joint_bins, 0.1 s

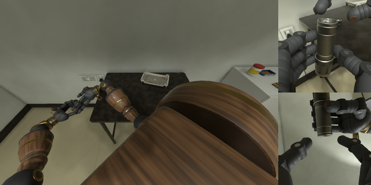R joints 26 -1 83 54 -69 -149, 707 -55 141, 51 76 -40, -84 54 -3, 41, tips 0 -30 145, 23 98 133, 0 29 147, -23 98 133. L joints 48 -3 24 87 -73 -28, 725 -25 85, 23 -97 -10, -96 -21 -18, 21, tips 0 21 144, 23 -18 146, 0 -18 146, -23 -20 146. Torso joints 683. Camera 107 -56 671, 47 -48 -74, -71 -70 0

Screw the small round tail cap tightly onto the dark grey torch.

128 130 132 129 126 131 85 128 128 128 128 128 128 128 128 128 128 127 128 128 128 127 128 128 128 13 128 128 128 128 128 128 128 128 128 128 128 128 128
